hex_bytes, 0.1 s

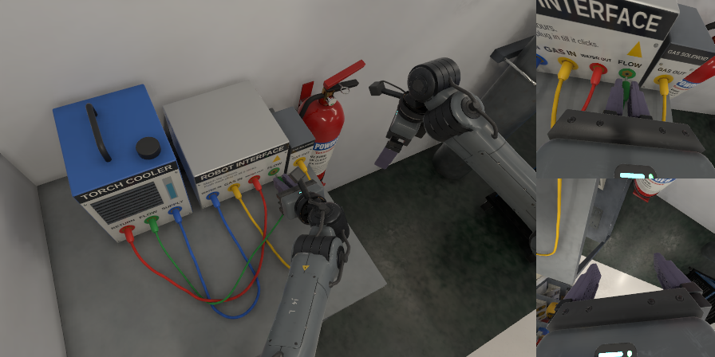R 324 624 470, -3 100 -1, 46 2 89, 94. L 76 707 413, -38 54 76, 90 1 44, 14. Base. Camera 774, 5 86 51, 100 -6 0

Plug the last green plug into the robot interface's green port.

8008008008008008000007F9805809800800800FF0800800800
